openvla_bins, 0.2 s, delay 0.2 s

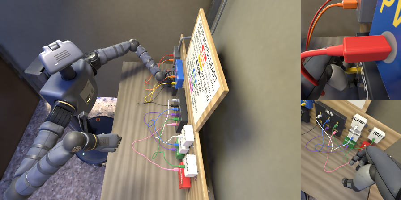R -181 194 770, -6 33 94, 100 -4 8, 24, tips 15 20 125, 15 74 125, 7 43 74, -10 40 66, -21 39 60. L 170 -197 1415, 54 37 75, 19 82 -54, 22, tips 13 -22 124, 15 -74 125, 6 -44 72, -10 -41 62, -21 -40 57. Base. Camera 1116, 5 -56 -83

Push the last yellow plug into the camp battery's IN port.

128 128 128 128 128 128 62 128 128 128 128 128 128 128 128 128 128 128 128 128 128 128 125 126 124 128 128 128 73 129 129 128 128 128 128 128 128 128 128 128 129 128 128 128 128 128 128
